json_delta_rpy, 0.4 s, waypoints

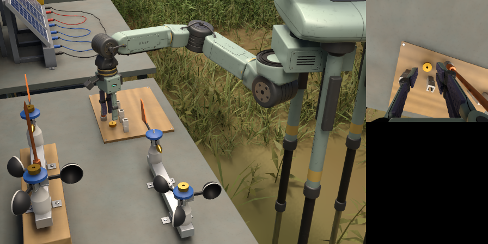R 768 -106 59, 0 0 -100, 54 -84 0, 42. Base. Camera 587 1330 859, -4 -86 -51, -100 5 -1

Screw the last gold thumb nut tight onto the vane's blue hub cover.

{"arm": {"position": {"x": -0.6, "y": -2.3, "z": -38.6}, "rotation": {"roll": -0.3, "pitch": 0.3, "yaw": -1.3}}, "base": {"forward": 0.0, "left": 0.2, "turn_left": 0.0}}
